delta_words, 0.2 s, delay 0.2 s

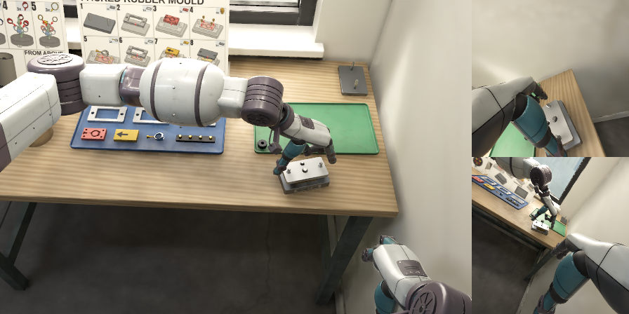R 253 740 264, 0 100 0, 10 0 100, 119, tips 21 -14 152, 30 130 154, 6 130 155. L 180 850 629, 2 100 -2, -97 1 -23, 85, tips 22 13 152, 22 -130 153, 9 -54 93. Base. Camera 916, 1 79 61, 100 -1 0

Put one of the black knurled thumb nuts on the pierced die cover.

R right 0t500500500i500500500m500500500 L right 1 up 31 tipaway 0 open 1t500500500i500500500m500500500 B500500500
